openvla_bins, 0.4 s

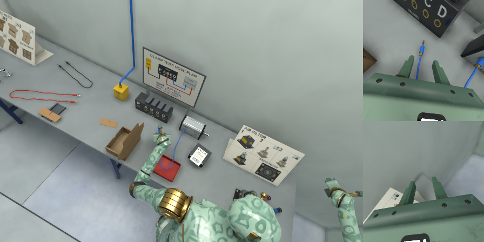R 836 351 1022, 47 -8 88, 41 90 -14, 42. L -146 93 1285, -20 -18 96, 98 3 20, 47. Base. Camera 2064, 17 -54 -83

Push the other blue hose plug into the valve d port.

128 128 128 128 128 128 97 120 118 150 114 129 126 82 128 128 128
